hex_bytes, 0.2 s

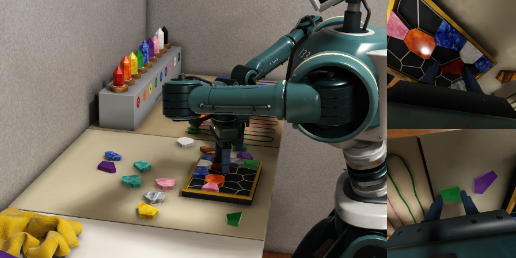R 161 694 1732, -1 100 0, -6 0 -100, 45. L 99 677 1531, 1 100 0, -20 0 98, 56. Base. Camera 715, 1 35 94, 100 -3 0

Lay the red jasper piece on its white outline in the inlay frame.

800800800800800800AB78008008008008008006BC800800800
